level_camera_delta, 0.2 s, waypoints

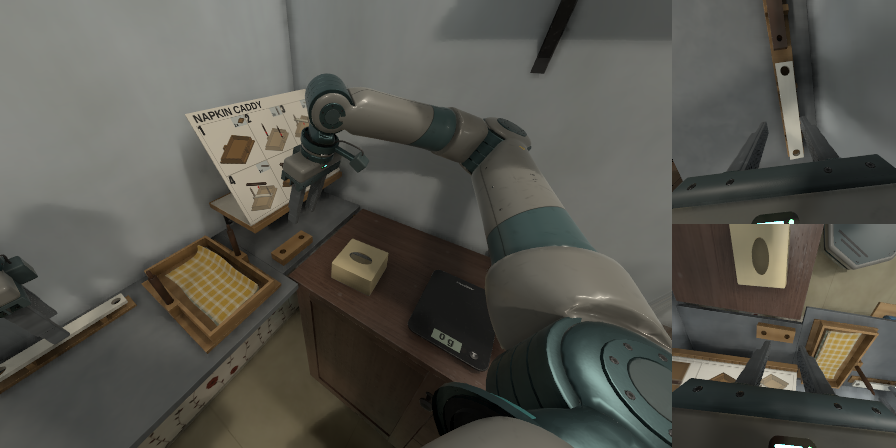R -81 331 469, -27 95 19, -58 0 -81, 50. L -560 447 247, -9 99 7, -81 -11 58, 60. Base. Camera 529, 0 62 79, 100 0 0

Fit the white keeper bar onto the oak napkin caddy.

R500500500 L491512504498500497492 B500500500
